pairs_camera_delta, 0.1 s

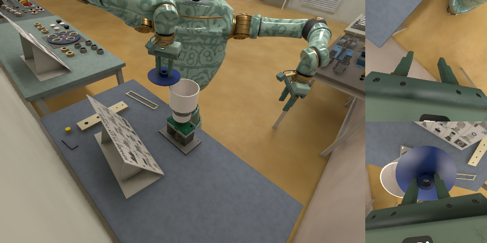R -73 -197 705, -8 69 72, -96 -24 12, 35. L 438 -78 760, -7 68 73, 13 -72 68, 56. Base. Camera 792, 7 -68 -73

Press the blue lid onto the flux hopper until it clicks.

R: position x=+35 y=+1 z=+15 rotation rx=+0.3 ry=+0.5 rz=-0.7 grip=-10 | L: position x=+0 y=+0 z=+0 rotation rx=+0.0 ry=+0.0 rz=+0.0
